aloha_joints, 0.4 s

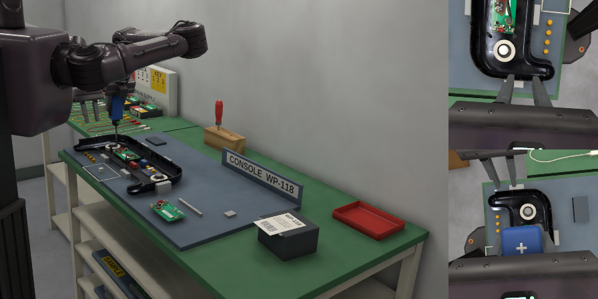R joints 110 47 -104 121 -59 3 112, 466 -70 206, 25 35 -91, 81 -59 0, 42. L joints 106 22 -119 83 -59 35 29, 509 54 131, -20 -28 -94, -81 59 0, 30. Torso joints 773. Base. Camera -1026 -919 664, 90 26 -34, 29 -96 4
[1.847, 0.382, -2.077, 1.452, -1.022, 0.611, 0.509, 0.28, 1.912, 0.813, -1.820, 2.105, -1.037, 0.044, 1.954, 0.38, 0.773, 0.000, 0.000, 0.000]

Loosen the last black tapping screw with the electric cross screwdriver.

[1.848, 0.382, -2.077, 1.452, -1.023, 0.612, 0.509, 0.28, 1.975, 1.047, -1.860, 2.257, -1.066, 0.073, 1.873, 0.29, 0.772, 0.000, 0.000, 0.000]
